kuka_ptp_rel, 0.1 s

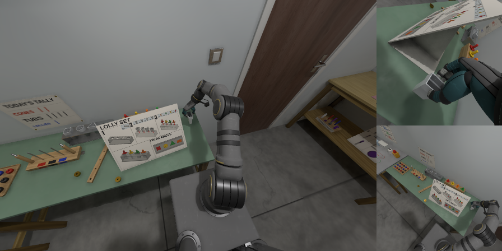R joints 22 54 18 66 17 68 -108, 555 -17 125, 0 -11 -99, 0 99 -11, 24, tips 13 21 104, 18 58 105, 3 59 105. Torso joints 593. Base. Camera 12 139 757, 58 -16 -80, -26 -97 0

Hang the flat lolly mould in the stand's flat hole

PTP_REL {A1 -0.05, A2 0.00, A3 0.01, A4 0.02, A5 0.00, A6 -0.04, A7 0.04}
GRIP(9.3)
